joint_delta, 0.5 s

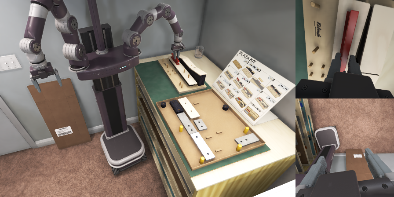R joints 44 -3 8 128 0 46 -44, 247 -369 351, 0 0 -100, 0 -100 0, 94. L joints 101 50 22 74 0 34 67, -30 647 112, 0 0 -100, 20 98 0, 21. Torso joints 944. Base. Camera 1155 -253 919, -67 34 -66, 47 88 -2

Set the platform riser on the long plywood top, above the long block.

L438405539601500455561542 B500500500
